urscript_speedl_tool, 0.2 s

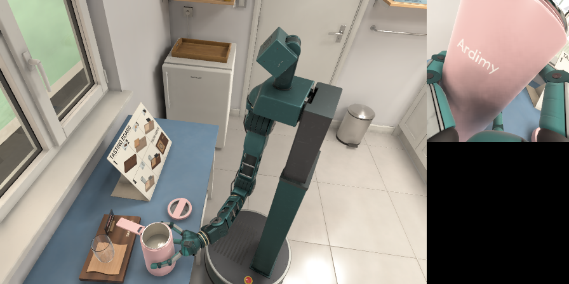R -168 966 500, -100 0 2, 2 0 100, 129, tips 0 -90 148, 55 32 153, -57 33 153. Base. Camera 1074, 3 67 74, 100 -4 0

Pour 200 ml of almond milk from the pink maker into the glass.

speedl(in_tool([0.117, 0.016, 0.017, -0.12, 0.01, -0.10]), a=5)
rq_move(66)
set_thumb([0.000, 0.000, 0.000])
set_index([0.000, 0.000, 0.000])
set_middle([-0.006, 0.003, 0.006])
set_base([0.000, 0.000, 0.00])
